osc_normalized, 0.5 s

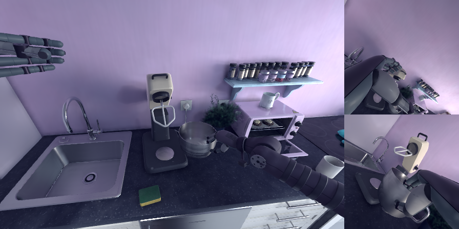R 562 -257 179, 42 32 -85, 63 57 53, 0, tips 17 31 139, 21 47 140, 5 45 139, -12 45 135, -27 57 120. L 368 173 660, 34 -93 -14, -93 -35 4, 114, tips 15 24 137, 21 -109 141, 4 -109 141, -13 -110 136, -28 -111 118. Camera 60 -11 699, 85 -10 -53, -11 -99 0

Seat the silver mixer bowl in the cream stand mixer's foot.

[0.180, 0.604, -0.017, -0.017, -0.021, 0.226, 1.00, -0.007, -0.005, 0.006, 0.000, 0.000, 0.000, 0.000, 0.000, 0.000, 0.000, 0.000, 0.000, 0.005, 0.008, 0.003, 0.002, 0.000, -0.001, 0.000, 0.000, 0.000, -1.00, 0.000, 0.000, 0.000, 0.000, 0.000, 0.000, 0.000, 0.000, 0.000, 0.000, 0.000, 0.000, 0.000, 0.000, 0.000]
